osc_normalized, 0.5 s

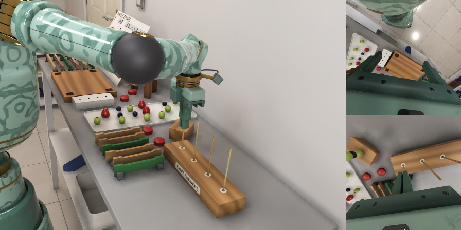R 380 -458 124, 1 -1 -100, -34 -94 0, 3. L 255 138 282, 0 0 -100, 0 100 0, 110. Base. Camera -282 -969 548, 69 58 -43, 67 -74 8

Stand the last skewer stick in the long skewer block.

[-0.005, 0.002, -0.004, 0.000, 0.000, 0.014, 0.64, 0.000, 0.000, 0.000, 0.000, 0.000, 0.000, -1.00, 0.000, 0.000, 0.000]
